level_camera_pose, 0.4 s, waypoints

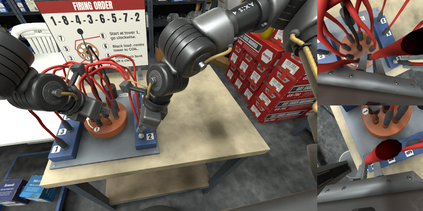R -58 390 264, -38 93 1, 3 0 100, 17. L -183 359 309, 22 84 50, 92 0 -40, 17. Base. Head -10 48. Camera 513, 0 74 67, 100 0 0
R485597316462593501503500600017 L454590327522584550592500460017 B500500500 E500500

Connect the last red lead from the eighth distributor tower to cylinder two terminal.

R485600316462593501502500600000 L454592327522584550592500460000
